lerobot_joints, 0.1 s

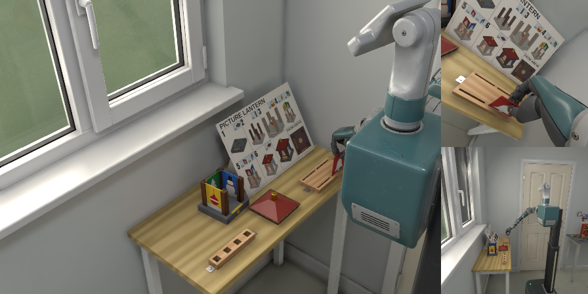R joints 9 82 -54 81 74 -3 15, 429 -537 94, 9 -1 -100, 99 -9 9, 0, tips 15 37 124, 23 52 125, 6 52 125, -10 41 65, -21 39 59. Torso joints 825. Base. Camera -240 871 1192, 54 -62 -57, -77 -64 -5
{"j1.pos": 9.3, "j2.pos": 82.4, "j3.pos": -53.8, "j4.pos": 80.8, "j5.pos": 74.5, "j6.pos": -3.0, "j7.pos": 14.6, "grip.pos": 0, "thumb_x.pos": 15.2, "thumb_y.pos": 36.6, "thumb_z.pos": 123.7, "index_x.pos": 23.3, "index_y.pos": 51.7, "index_z.pos": 124.9, "middle_x.pos": 6.5, "middle_y.pos": 52.1, "middle_z.pos": 124.7, "ring_x.pos": -9.7, "ring_y.pos": 40.6, "ring_z.pos": 65.3, "little_x.pos": -21.1, "little_y.pos": 39.2, "little_z.pos": 58.9, "t1.pos": 825.4, "forward.pos": 0.0, "left.pos": 0.0, "turn_left.pos": 0.0}

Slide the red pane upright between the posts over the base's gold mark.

{"j1.pos": 5.0, "j2.pos": 82.0, "j3.pos": -48.7, "j4.pos": 81.2, "j5.pos": 67.9, "j6.pos": -3.8, "j7.pos": 20.2, "grip.pos": 1, "thumb_x.pos": 17.1, "thumb_y.pos": 52.1, "thumb_z.pos": 117.9, "index_x.pos": 21.9, "index_y.pos": 45.1, "index_z.pos": 122.3, "middle_x.pos": 5.4, "middle_y.pos": 45.7, "middle_z.pos": 121.3, "ring_x.pos": -9.7, "ring_y.pos": 40.6, "ring_z.pos": 61.7, "little_x.pos": -20.2, "little_y.pos": 39.3, "little_z.pos": 55.3, "t1.pos": 825.4, "forward.pos": 0.0, "left.pos": 0.0, "turn_left.pos": 0.0}
